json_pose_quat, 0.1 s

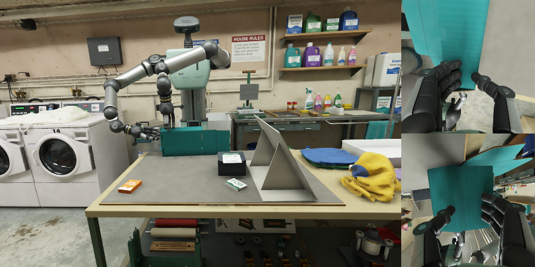R 436 -183 930, -13 94 -32, -99 -11 8, 50, tips 0 -35 145, 23 33 146, 0 33 147, -23 33 146. L 506 -90 998, -16 -1 -99, 99 4 -16, 17, tips 0 15 141, 23 -21 146, 0 -20 146, -23 -20 146. Base. Camera 1567 146 1222, -97 -6 -24, -5 100 -4
{"right": {"position": [0.436, -0.183, 0.930], "rotation": [0.363, -0.591, 0.559, 0.454], "gripper": 0.050, "thumb": [0.000, -0.035, 0.145], "index": [0.023, 0.033, 0.146], "middle": [0.000, 0.033, 0.147], "ring": [-0.023, 0.033, 0.146]}, "left": {"position": [0.506, -0.090, 0.998], "rotation": [0.056, -0.690, -0.720, 0.059], "gripper": 0.017, "thumb": [0.000, 0.015, 0.141], "index": [0.023, -0.021, 0.146], "middle": [0.000, -0.020, 0.146], "ring": [-0.023, -0.020, 0.146]}, "base": [0.000, 0.000, 0.000]}

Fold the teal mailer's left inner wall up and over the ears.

{"right": {"position": [0.429, -0.160, 0.922], "rotation": [0.406, -0.540, 0.596, 0.434], "thumb": [0.000, -0.034, 0.145], "ring": [-0.023, 0.034, 0.147]}, "left": {"position": [0.505, -0.090, 0.992], "rotation": [0.059, -0.691, -0.718, 0.061], "gripper": 0.026, "thumb": [0.000, 0.022, 0.145], "ring": [-0.023, -0.022, 0.147]}}
